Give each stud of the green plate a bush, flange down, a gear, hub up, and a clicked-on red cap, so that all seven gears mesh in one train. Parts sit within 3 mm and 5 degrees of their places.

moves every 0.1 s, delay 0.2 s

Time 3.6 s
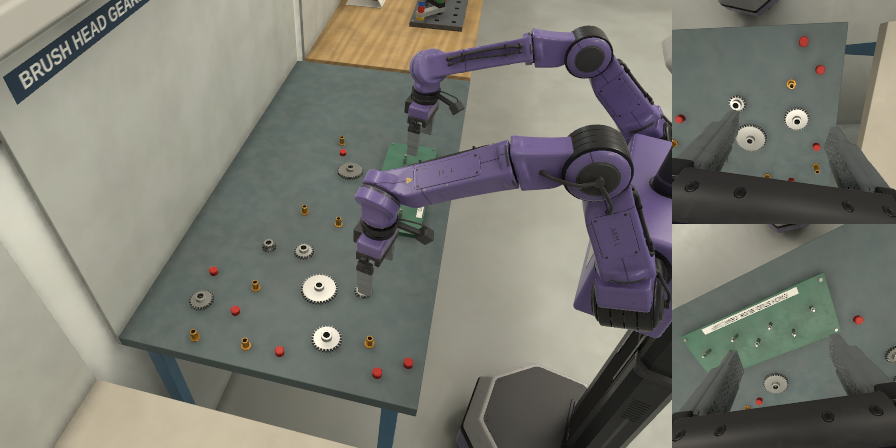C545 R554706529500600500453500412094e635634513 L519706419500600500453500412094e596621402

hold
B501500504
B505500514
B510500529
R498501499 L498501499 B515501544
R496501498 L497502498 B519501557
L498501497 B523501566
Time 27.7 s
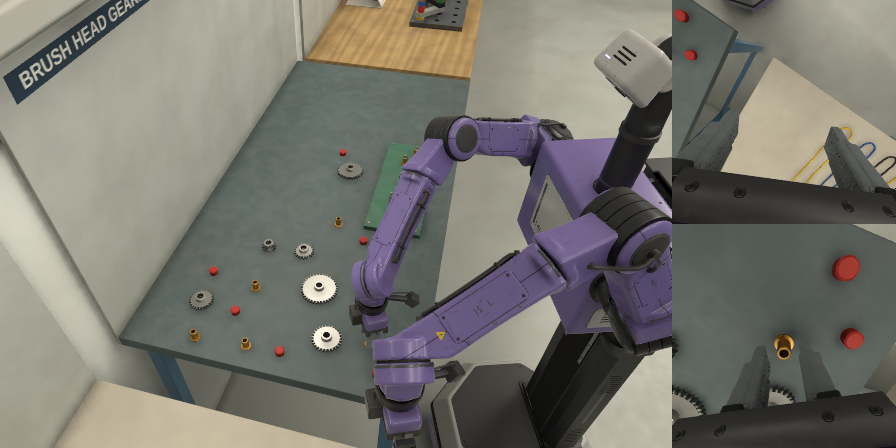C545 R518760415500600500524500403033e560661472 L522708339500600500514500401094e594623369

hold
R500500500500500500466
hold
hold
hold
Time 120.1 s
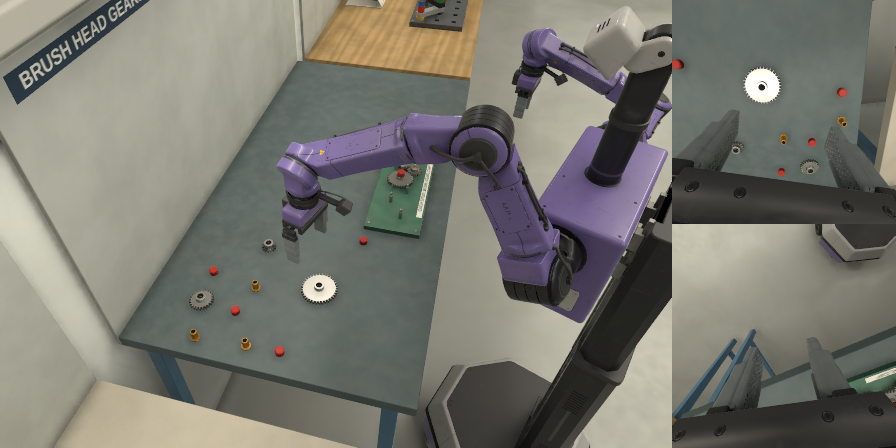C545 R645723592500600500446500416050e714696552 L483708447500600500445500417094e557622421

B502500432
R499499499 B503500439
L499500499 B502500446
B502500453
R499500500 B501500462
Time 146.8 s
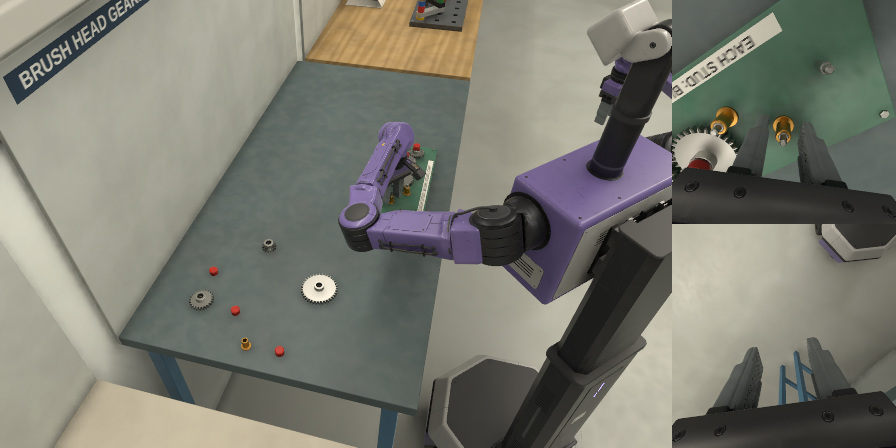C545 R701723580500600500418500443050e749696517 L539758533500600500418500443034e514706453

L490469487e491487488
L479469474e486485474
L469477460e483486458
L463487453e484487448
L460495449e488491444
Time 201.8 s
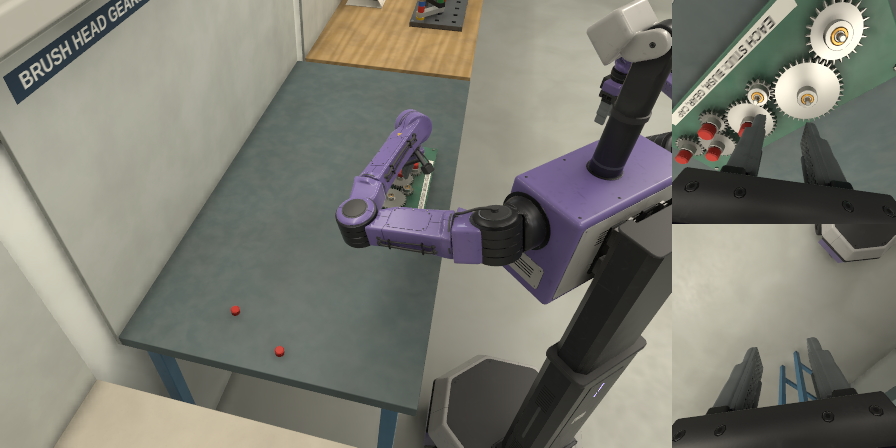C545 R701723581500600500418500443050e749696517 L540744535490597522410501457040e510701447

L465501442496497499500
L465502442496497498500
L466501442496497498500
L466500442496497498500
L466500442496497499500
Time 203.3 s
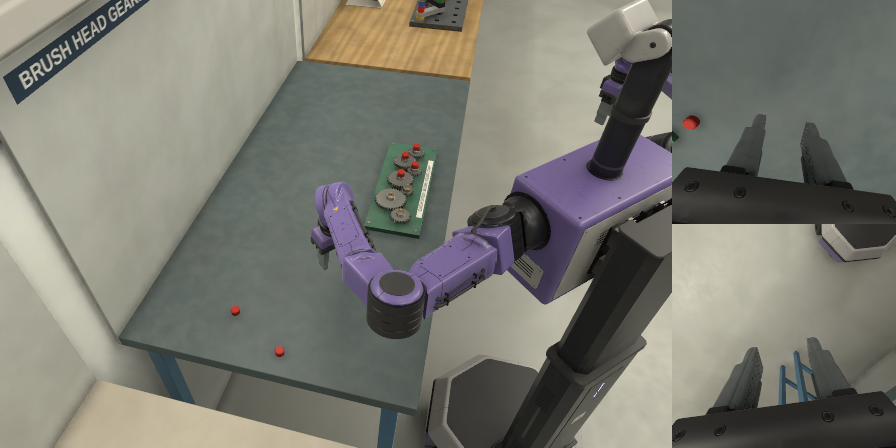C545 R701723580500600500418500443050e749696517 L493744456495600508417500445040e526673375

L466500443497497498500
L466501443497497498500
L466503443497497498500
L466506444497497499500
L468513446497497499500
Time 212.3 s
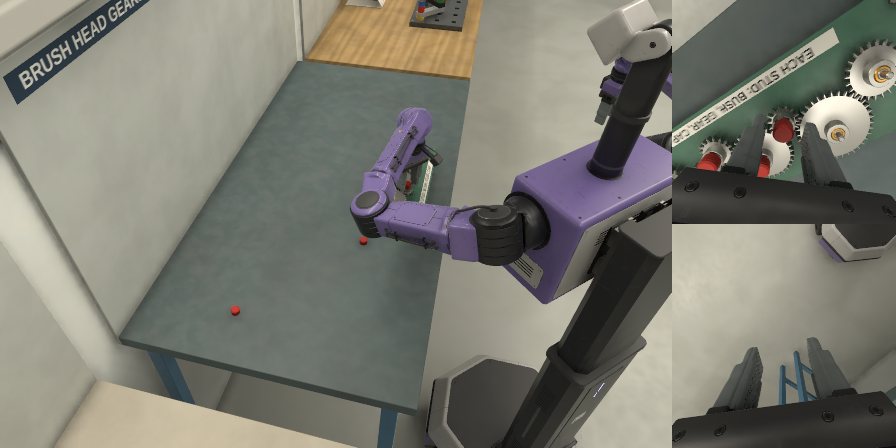C545 R701723581500600500418500443050e749696517 L551751542500600500416500446040e520706465

L458487462e476494458
L452495457e477496452
L451499456e480497448
L451501456e484497448
L452500456e487493448
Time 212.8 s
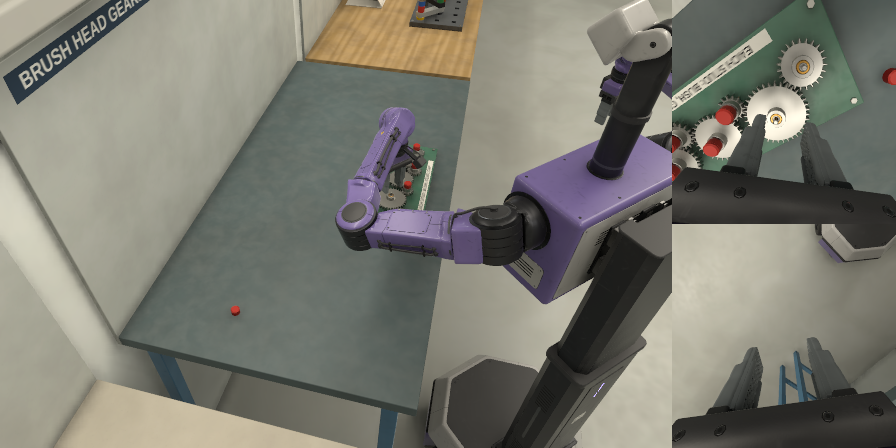C545 R701723580500600500418500443050e749696517 L534745526500600501416500446040e510703447

L451501455e490490448
L451500455e494489450
L450500456e497488452
L451500456e500486455
L451501457e502485457
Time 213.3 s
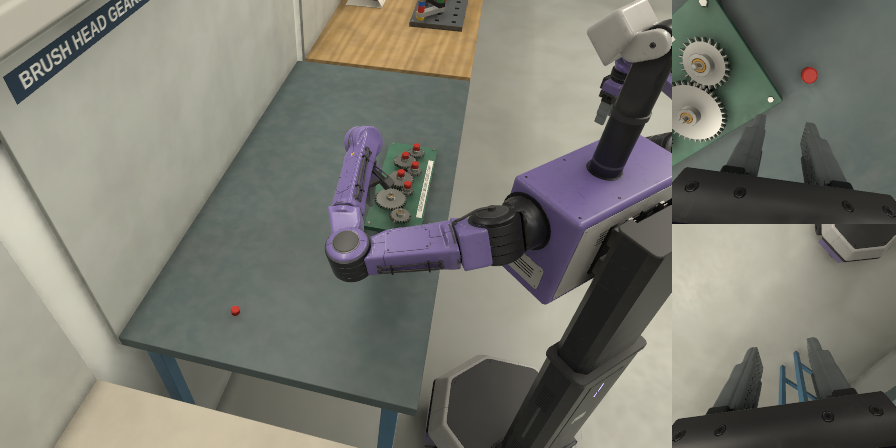C545 R701723580500600500418500443050e749696517 L511745506500600501416500446040e506699423

L452500457
L452500456
L452500456
L451500456
L451500457
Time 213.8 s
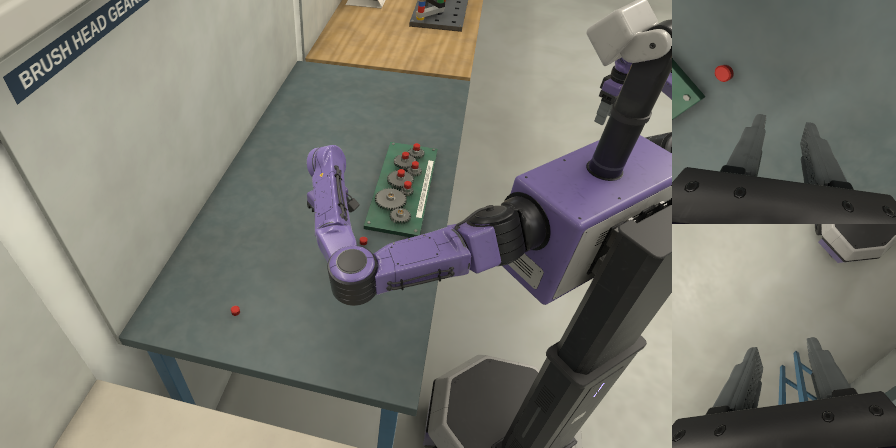C545 R701723580500600500418500443050e749696517 L489745486500600500416500446040e508691404

L451499457
L452500457
L452500456
L452500456
L452500456
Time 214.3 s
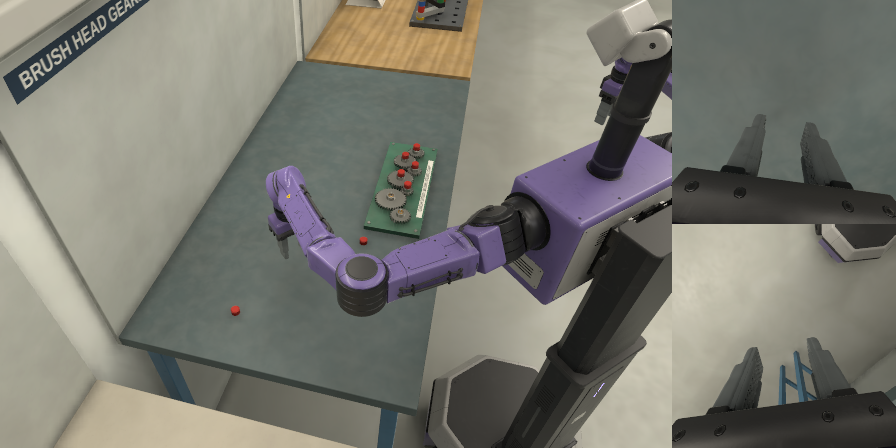C545 R701723580500600500418500443050e749696517 L467745466500600500416500446040e511685395

L452501457
L452504457
L454510459
L457517462
L468523472
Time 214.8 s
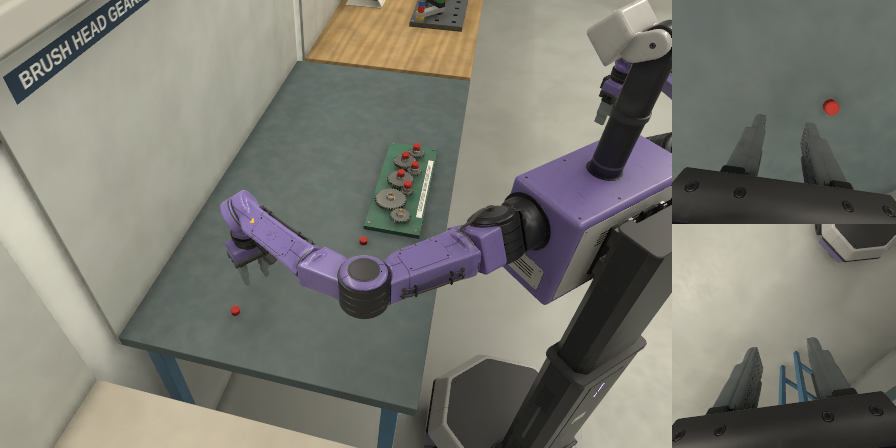C545 R701723580500600500418500443050e749696517 L445746446501600500416501446040e511685395

L480524483
L492518493
L498509498
hold
hold
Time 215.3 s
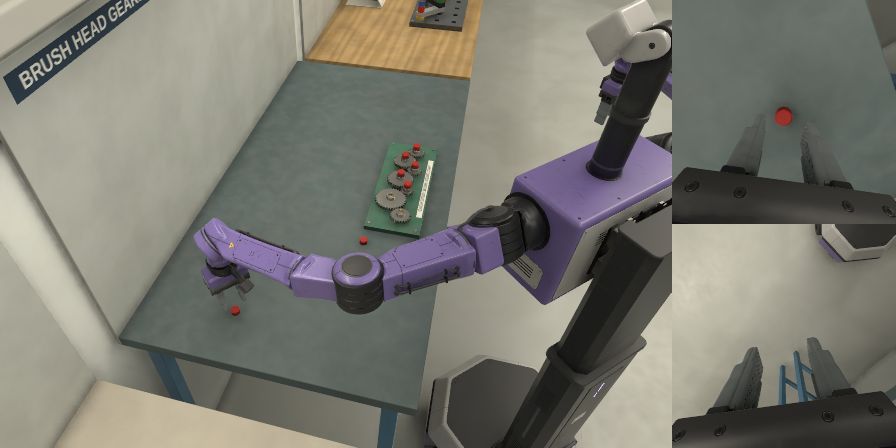C545 R701723580500600500418500443050e749696517 L436755438500600500416500446040e510688400

hold
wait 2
L500510500
L499519500
L499526500
L499524500
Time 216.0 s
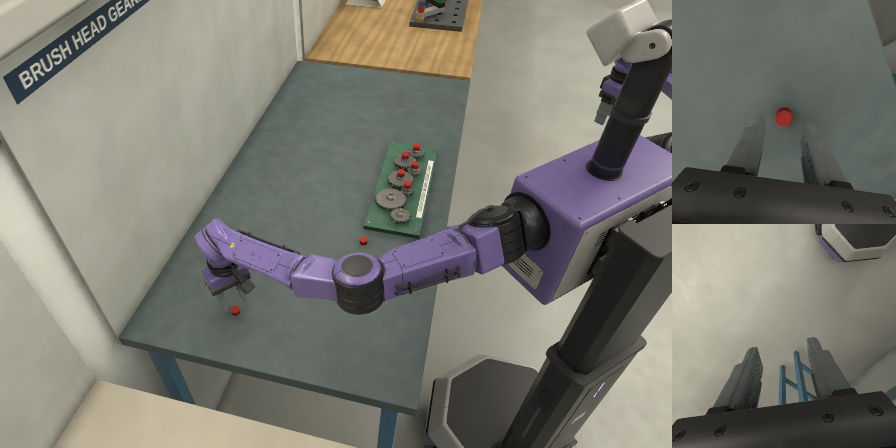C545 R701723580500600500418500443050e749696517 L436757438500600500416500446040e509689400

L500516500
L500507500
hold
L500500500500500500460
L500500500
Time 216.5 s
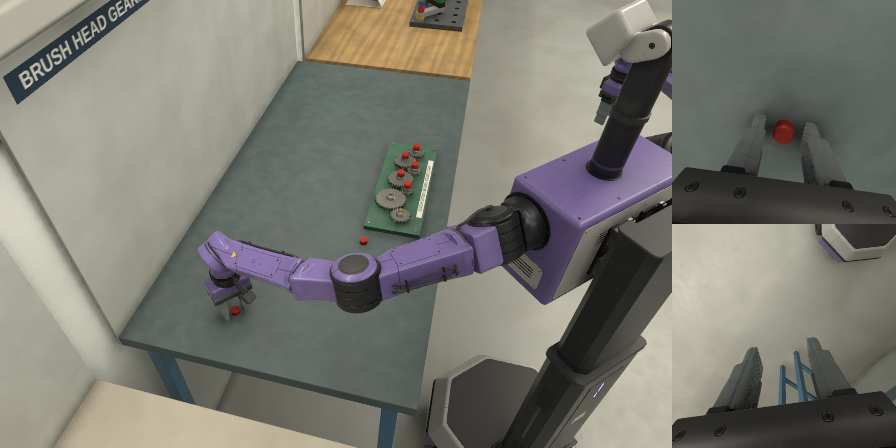C545 R701723580500600500418500443050e749696517 L436765438500600500416500446040e509691402

hold
hold
L500498500
L501488501
L504476503
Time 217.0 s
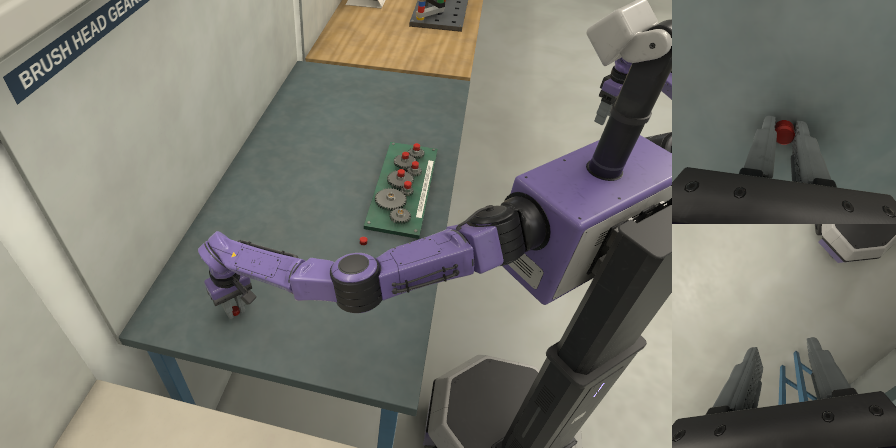C545 R701723580500600500418500443050e749696517 L436765438500600500416500446021e509691402

L512464510
L522458519
L532460529
L539466536
L544477541
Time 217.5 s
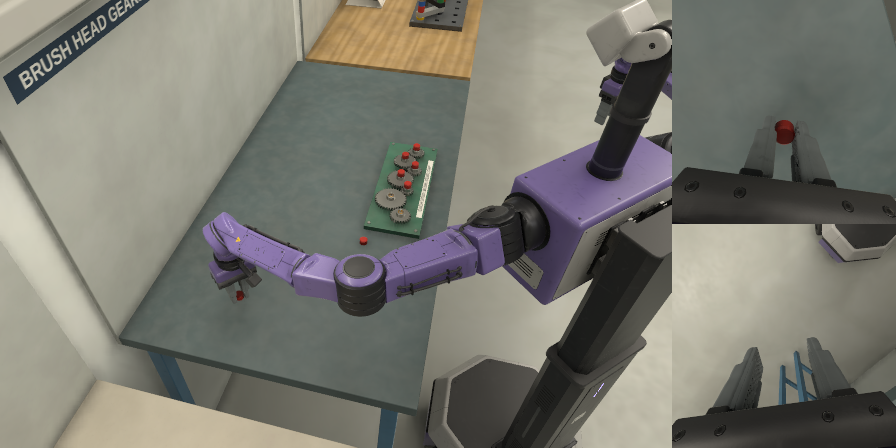C545 R701723580500600500418500443050e749696518 L442750444499600500416499446021e511686396

L547485544
L549493545
L549497545
L549500545
L549500545
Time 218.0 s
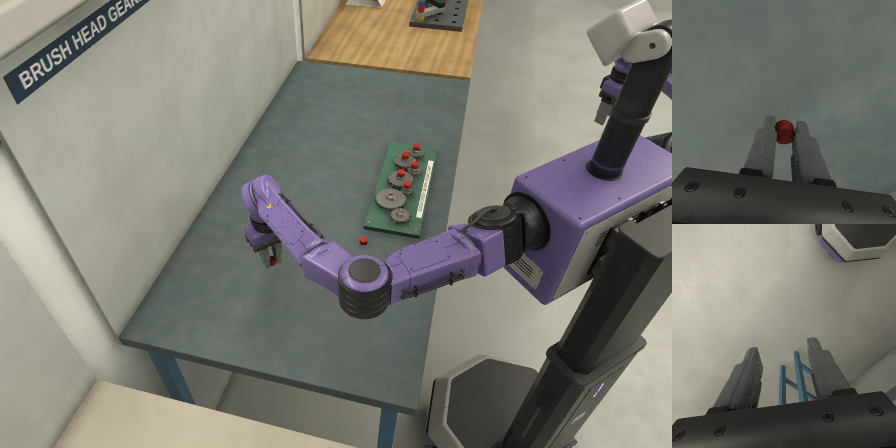C545 R701723580500600500418500443050e749696518 L461743462499600500416499446021e512684394

L550500546
Re499500500 L549500545e492513523
L549500545e492517527
L549501544
L549500545
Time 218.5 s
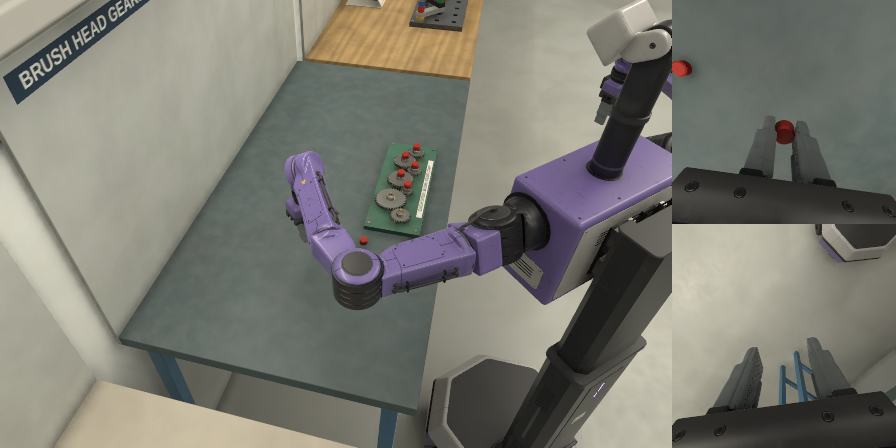C545 R701723580500600500418500443050e749696518 L486743484500600500416500446021e508689404

L549500545
L549500545e496515542
L548500544e498514544
L548500544e501513548
L548500544e504511550
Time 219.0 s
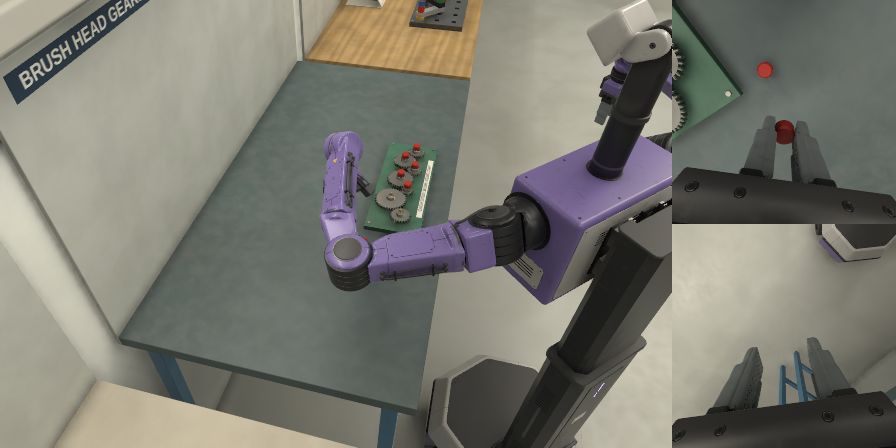C545 R701723580500600500418500443050e749696518 L508743505500600500416500446021e506696422

L549499545e507509551
L549501544e511508553
L547505543e514507551
L543511539e516509545
L531517529e514511531
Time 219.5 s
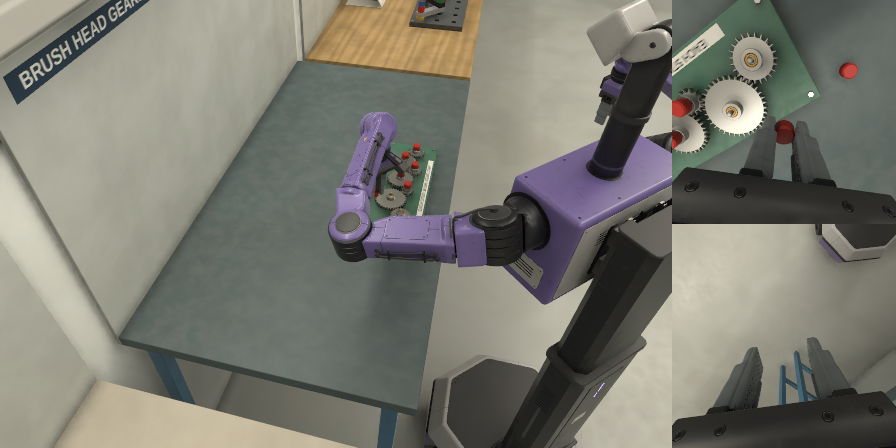C545 R701723580500600500418500443050e749696517 L530743525500600499416499446021e509700445

L518521516e510512517
L507516506
L501508501
hold
hold
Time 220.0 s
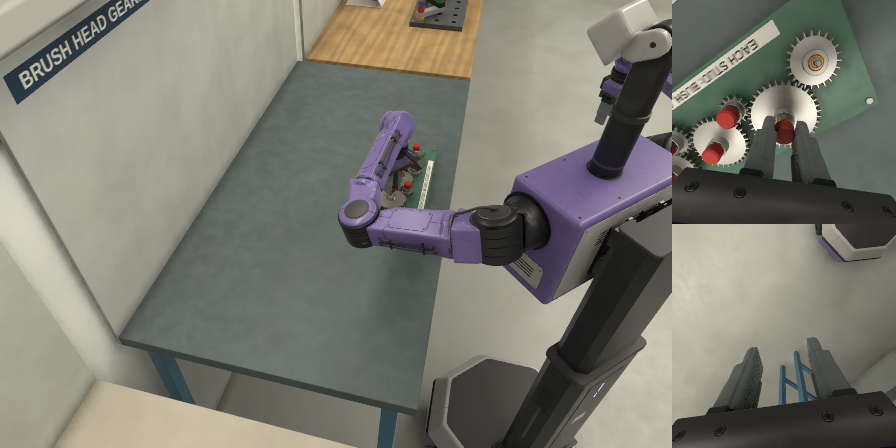C545 R701723580500600500418500443050e749696517 L539750534500600500416500446021e513704454

hold
L500503500
L500506500
L500510500
L500511500
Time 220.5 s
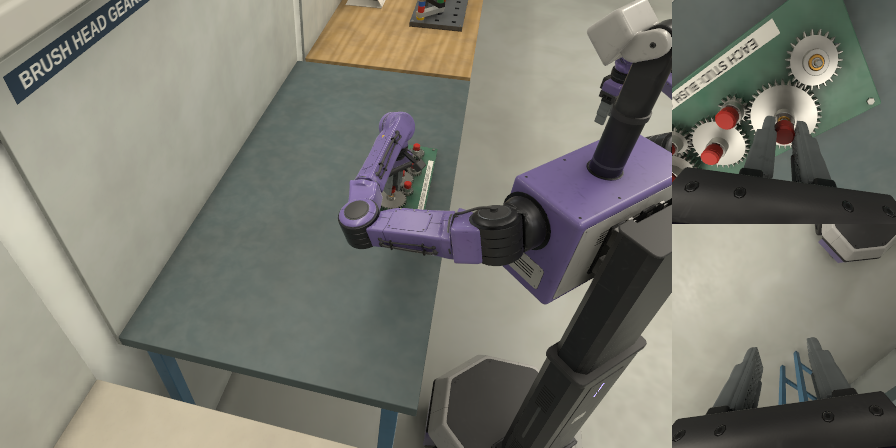C545 R701723580500600500418500443050e749696517 L539751534500600500416500446021e513704454

L500510500
L500507500
L500506500
hold
L500503500
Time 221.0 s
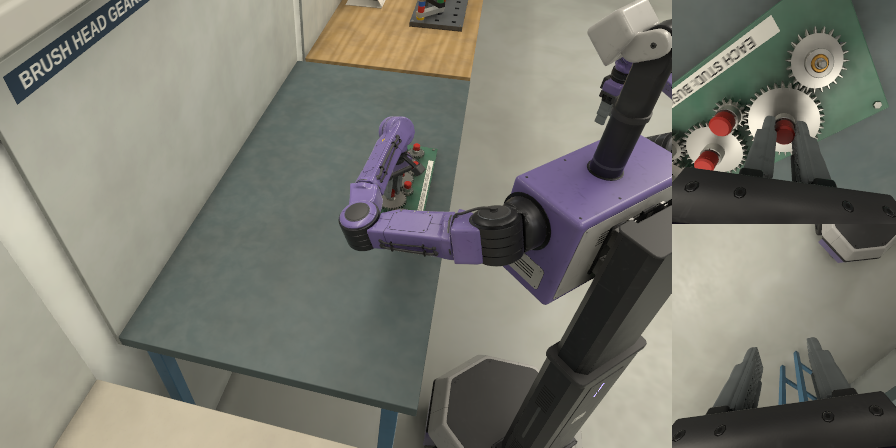C545 R701723580500600500418500443050e749696517 L539754534500600500416500446021e514706454

L500498500
L500497500
Le501502500
hold
hold
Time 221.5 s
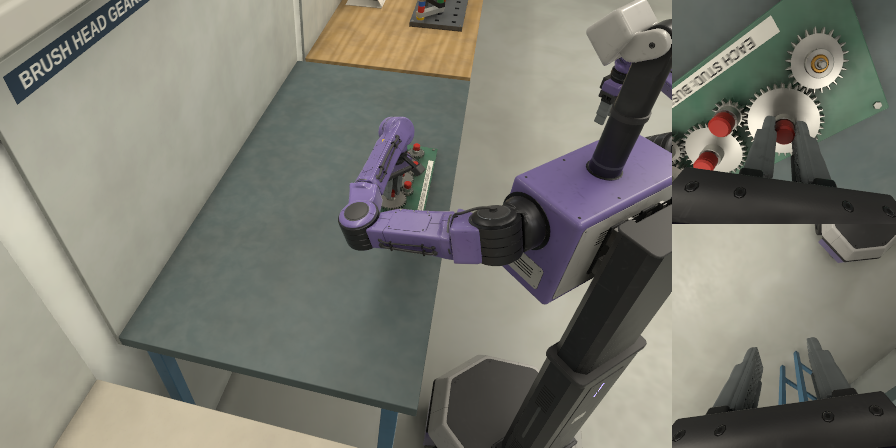C545 R701723581500600500418500443050e749696517 L539754534500600500416500446021e514705454

hold
L500500500
hold
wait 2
L500500500500500500519
hold
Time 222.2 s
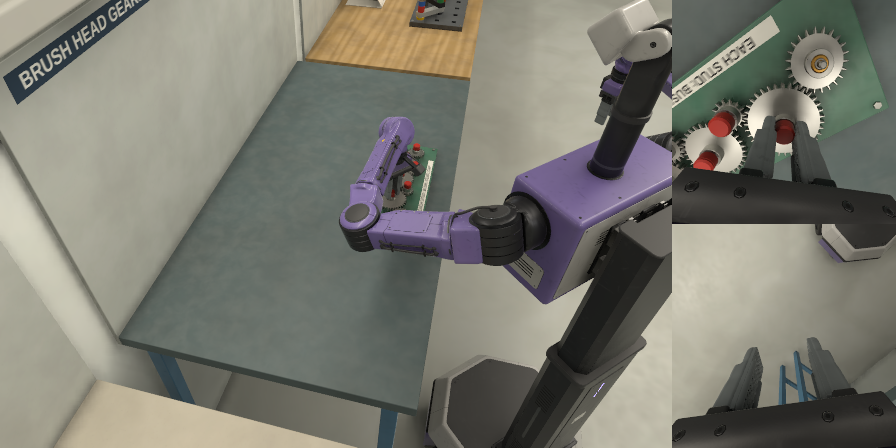C545 R701723580500600500418500443050e749696517 L539754534500600500416500446021e514706454

hold
hold
L500499499
L500491498
L498481496
L491476485
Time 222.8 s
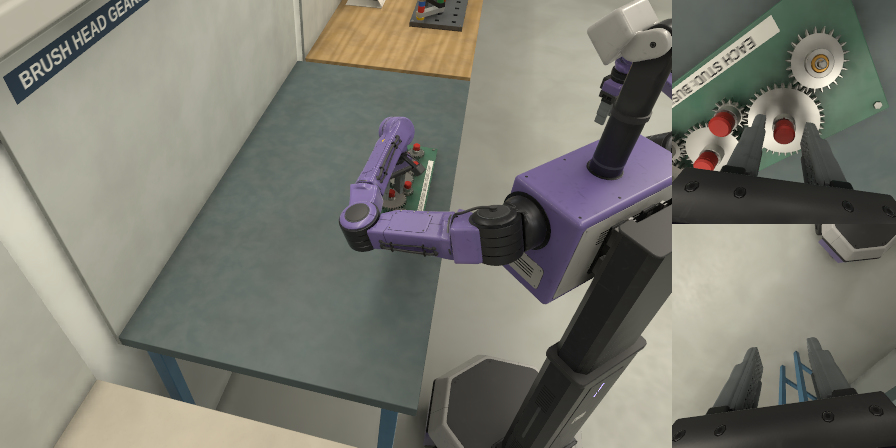C545 R701723580500600500418500443050e749696517 L539754534500600500416500446040e514706454

L482478470e486489471
L474486456e484492456
L470494449e485493447
L469501446e488491442
L470505447e493492443
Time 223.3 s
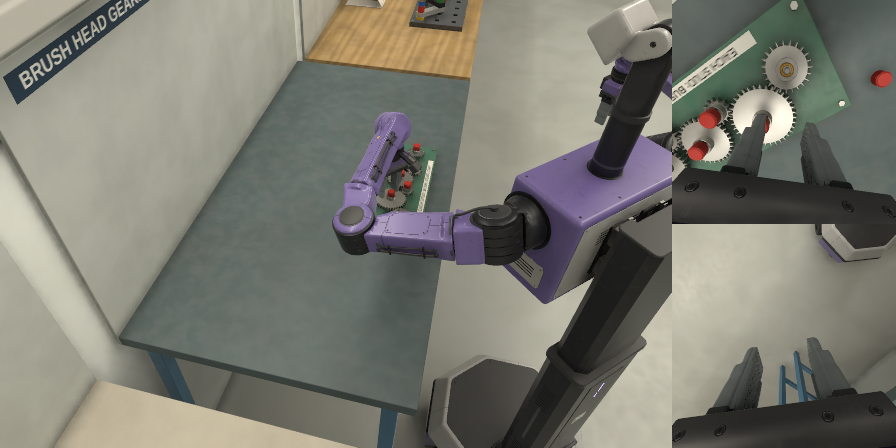C545 R701723581500600500418500443050e749696517 L532745522500600501416500446040e508701439

L472511450
L474518455
L480523466
L488524479
L495517491
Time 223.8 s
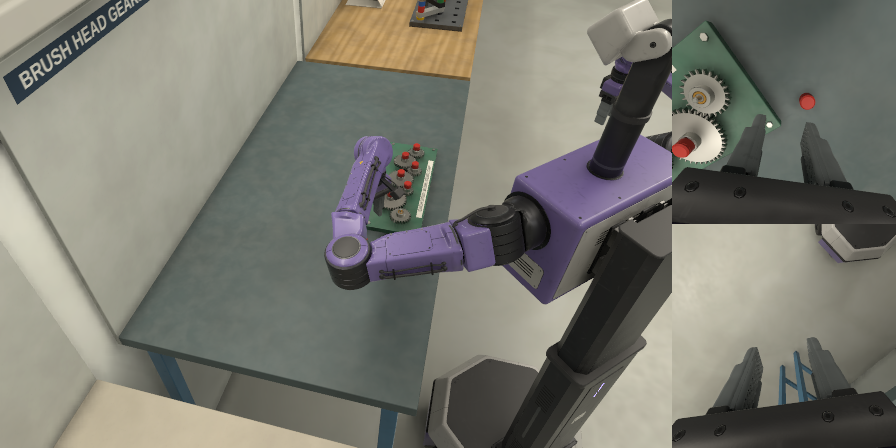C545 R701723580500600500418500443050e749696517 L519749500500600501416500446040e506696415

hold
hold
hold
hold
L500510500
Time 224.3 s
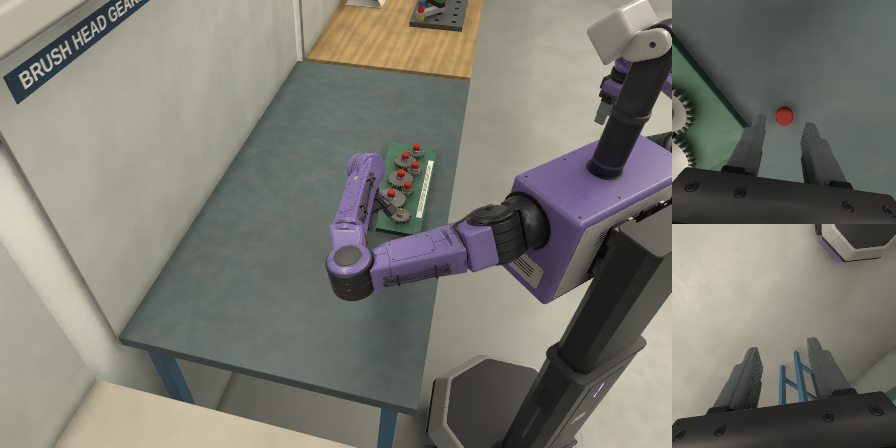C545 R701723581500600500418500443050e749696517 L517755496500600500416500446040e507696413

L500520500
L500526499
L500524499
L500515499
hold
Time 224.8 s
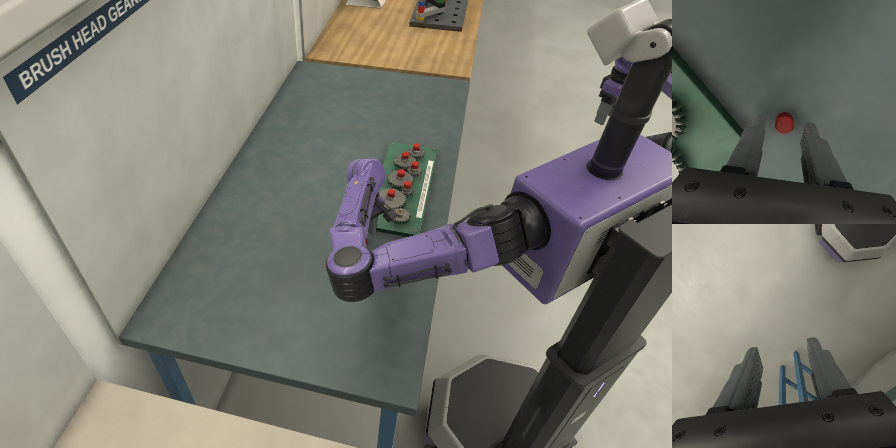C545 R701723581500600500418500443050e749696517 L517762496500600500416500446040e507698413

L500501500
L500500500500500500460
hold
hold
hold
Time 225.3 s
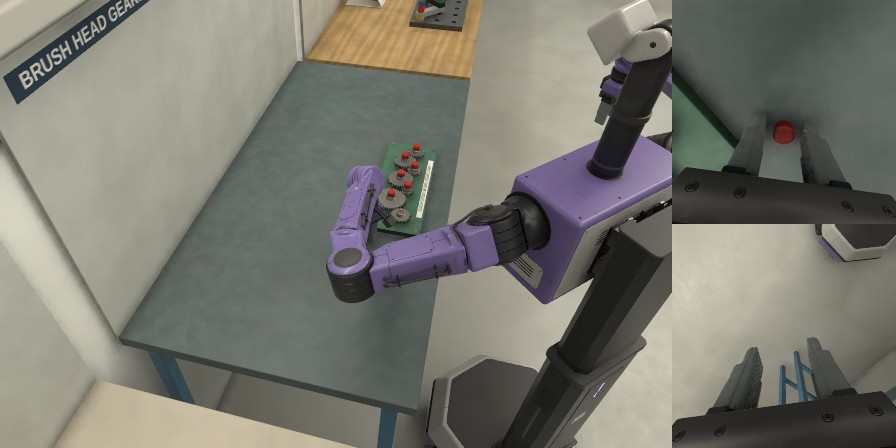C545 R701723580500600500418500443050e749696517 L517765496500600500416500446025e507699413

L500498500
L500490500e500500498
L501480501500501500500e500499500
L506467504500502500500
L512457509500504500500
L522455516500507500500
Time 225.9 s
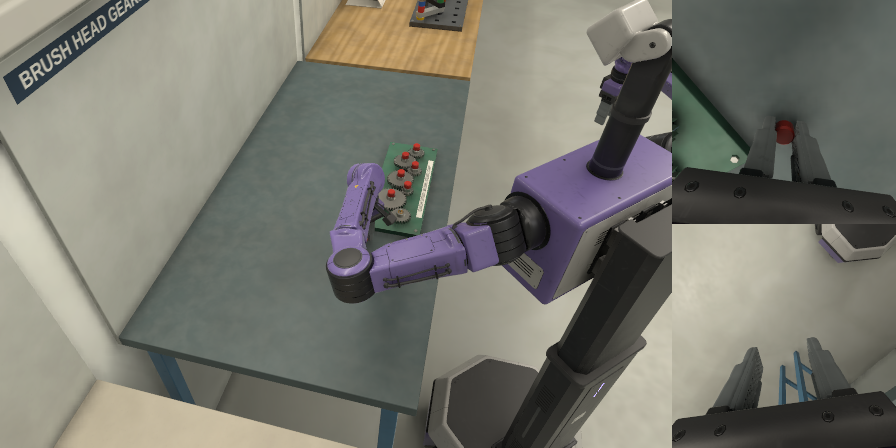C545 R701723580500600500418500443050e749696517 L518760496500600500415500447021e507698413

L531462523499510500500
L540475529499513500500e499507543
L544488533500514500500e502512547
L544502532500514500500e506515547
L540511529500513500500e508516542
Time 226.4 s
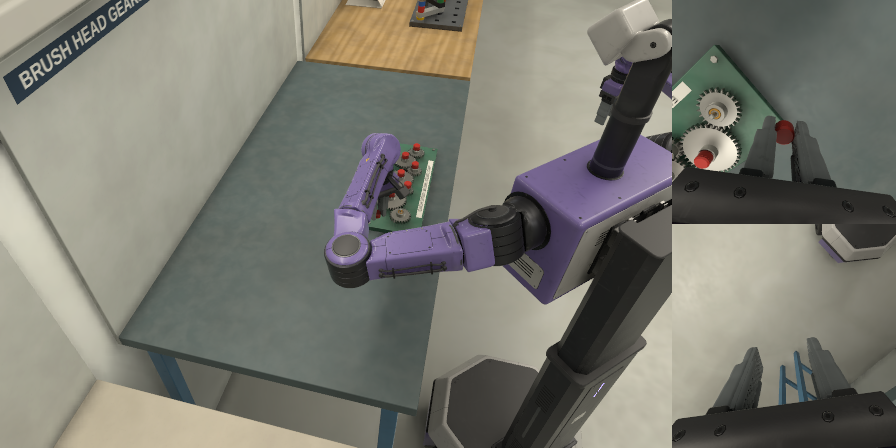C545 R701723580500600500418500443050e749696517 L528744504500600500410500457021e506697424

L529518520500509500500
L517519512501505500500
L506514504
hold
hold
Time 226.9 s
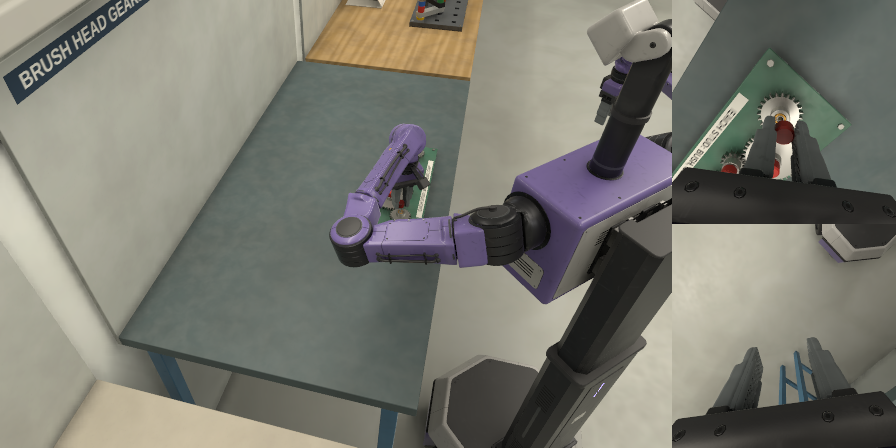C545 R701723581500600500418500443050e749696517 L544749516499600499404499473021e509704441

L500500500
hold
hold
L500503500
L500506500
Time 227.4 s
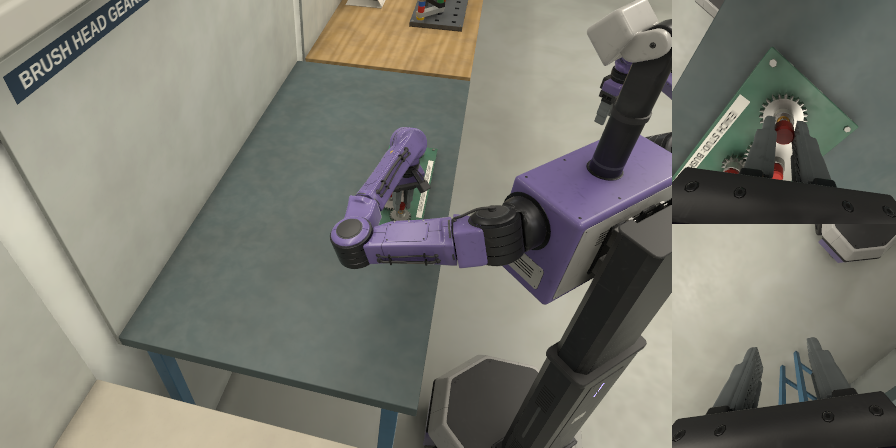C545 R701723580500600500418500443050e749696517 L544750516500600500404500473021e509705440

L501510500
L500511500
L500511500
L500513500
L500509501
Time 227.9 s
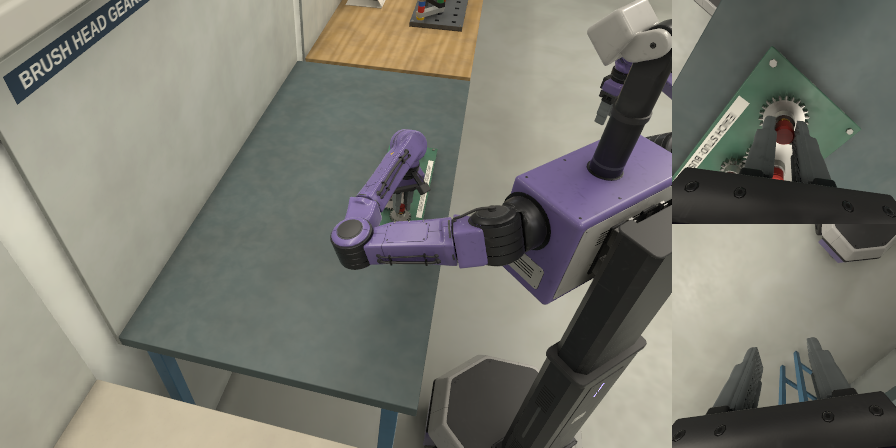C545 R701723580500600500418500443050e749696517 L544752516499600500404499473021e509706440

L500506501
L500503501
L500499500e501502500
L500498500
hold
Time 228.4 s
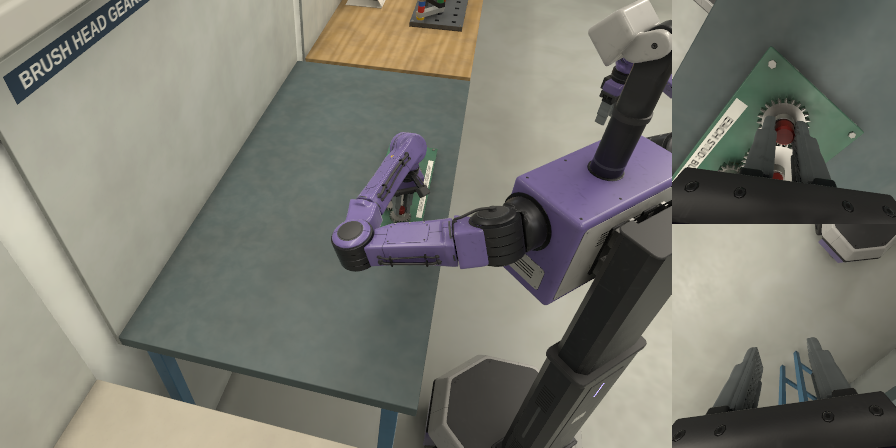C545 R701723580500600500418500443050e749696517 L544754516499600500404499473021e510706440

hold
hold
hold
L500500500
hold
hold
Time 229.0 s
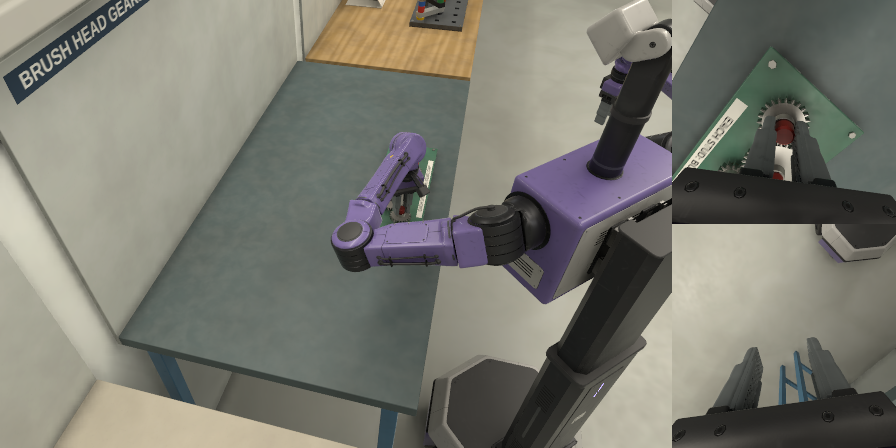C545 R701723580500600500418500443050e749696517 L544754516500600500404500473021e510707440

hold
L500500500500500500519
hold
hold
hold
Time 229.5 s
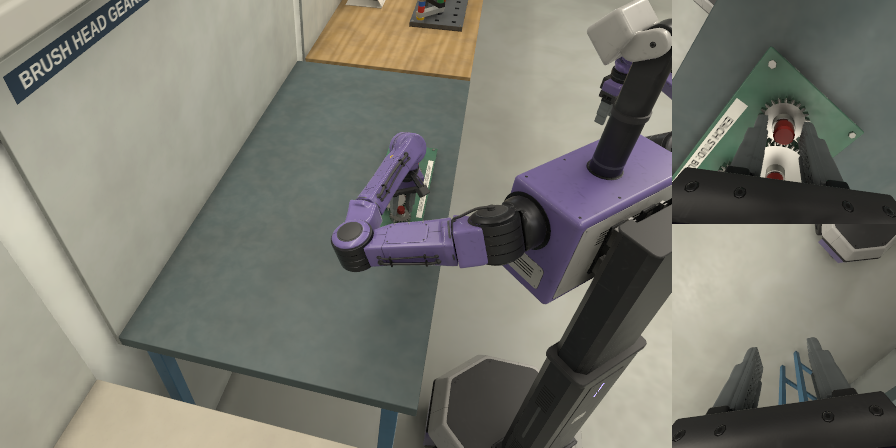C545 R701723580500600500418500443050e749696517 L544754516500600500404500473040e510707440

L500499500
L501492501
L503481502
L507468505
L512458508500501500540e499481517
L517453512500501500540e502478525
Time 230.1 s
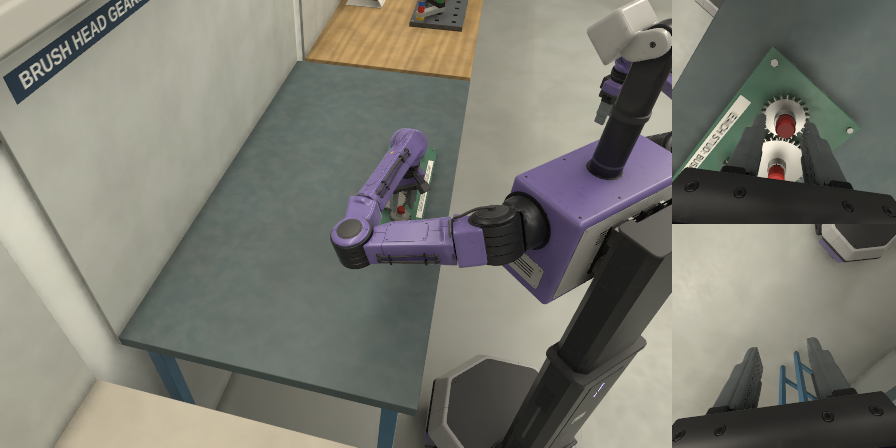C545 R701723580500600500418500443050e749696517 L545748517500600500404500473040e509703441

L521451515499500500539e505475531
L523452517e507471533
L523455517
L519466513
L514478509
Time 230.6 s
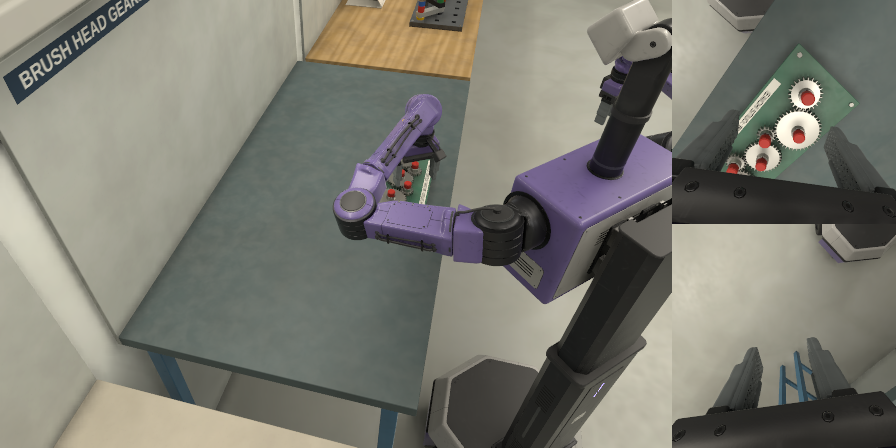C545 R701723581500600500418500443050e749696517 L554726523499600499404499474094e511691455

L507490504
hold
hold
hold
L500500500
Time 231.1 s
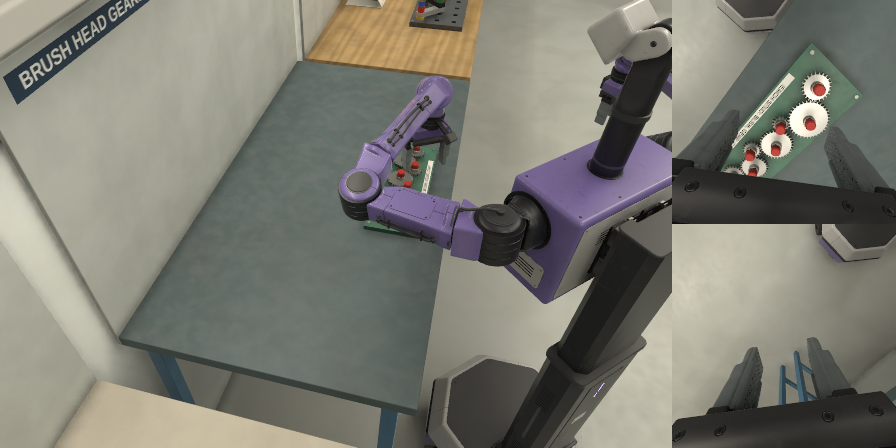C545 R701723580500600500418500443050e749696517 L558721526500600499404499474094e513687459

hold
hold
hold
hold
hold
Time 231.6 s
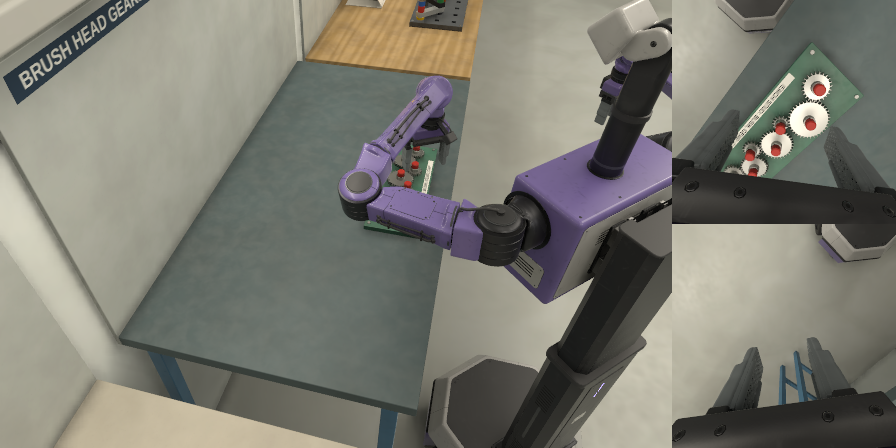C545 R701723580500600500418500443050e749696517 L558721526500600499404500474094e513687459

hold
hold
hold
hold
hold
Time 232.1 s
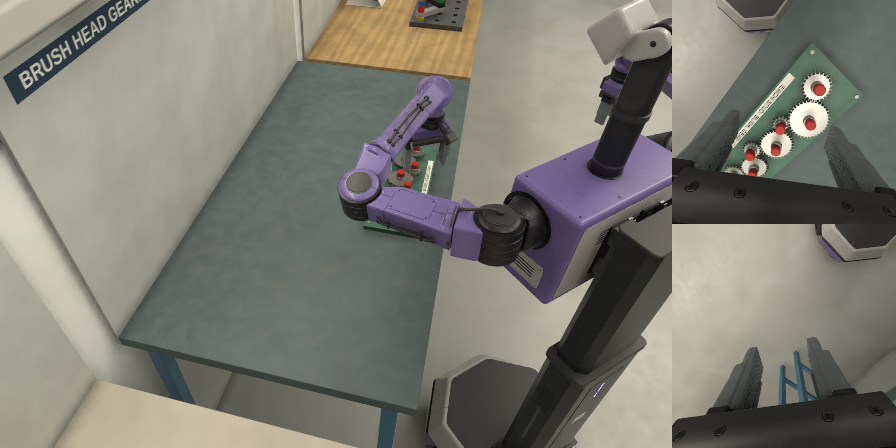C545 R701723580500600500418500443050e749696517 L558721526500600499404500474094e513687459

done
